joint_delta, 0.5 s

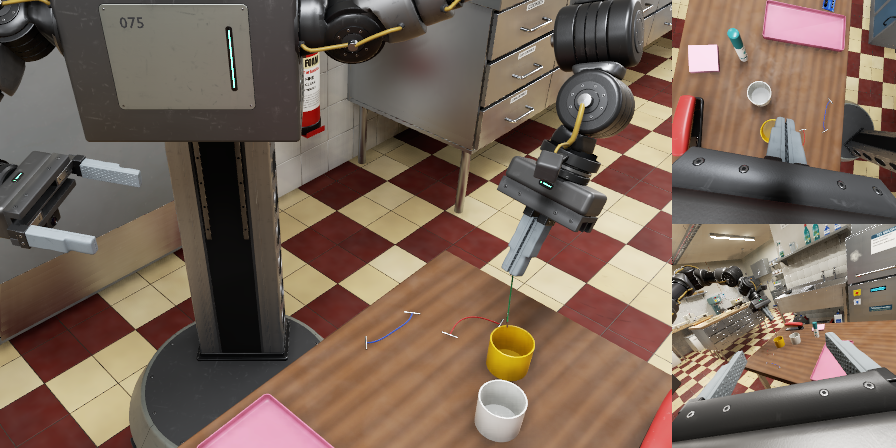R joints 44 33 -28 129 -50 -1 -98, 460 -28 274, 19 98 -7, 98 -20 -8, 110. L joints -16 115 8 114 -42 24 -98, 463 455 192, 30 -36 -89, -77 -64 0, 1. Torso joints 689. Camera 1082 230 719, -80 1 -60, 1 100 0

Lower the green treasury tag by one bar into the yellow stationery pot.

L499499494478497496507499
